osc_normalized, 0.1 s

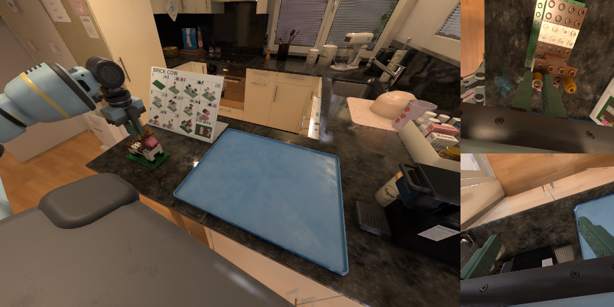R 289 -286 1168, 0 0 -100, 0 100 0, 110. L 377 559 1055, 0 0 -100, 100 7 0, 14. Base. Head 30 43. Camera 149 41 1387, 64 36 -68, 49 -87 0

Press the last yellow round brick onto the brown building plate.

[0.000, 0.000, 0.000, 0.000, 0.000, 0.000, -1.00, -0.003, 0.005, -0.011, 0.000, 0.000, 0.000, 0.87, 0.000, 0.000, 0.000, 0.000, 0.000]
